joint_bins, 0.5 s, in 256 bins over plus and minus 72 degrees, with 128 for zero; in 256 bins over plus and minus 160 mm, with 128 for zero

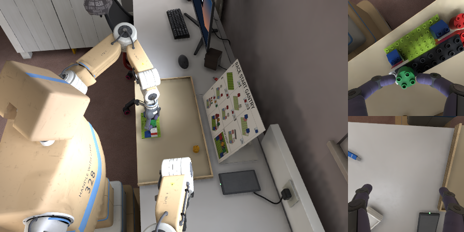R joints 105 12 -99 94 -83 12 82, 390 -123 153, 0 0 -100, 0 100 0, 126, tips 0 -74 146, 0 74 147. L joints 110 47 -122 125 -68 0 44, 318 308 84, -1 0 -100, 51 86 0, 34, tips 0 26 129, 0 -25 129. Torso joints 442. Base. Camera 333 -420 1110, 7 59 -80, 99 -12 -1

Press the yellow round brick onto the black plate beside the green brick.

128 128 128 128 128 128 128 255 128 128 128 128 128 128 132 117 133 115 127 138 124 90 128 129 129 128 128 129 128 128 128 128
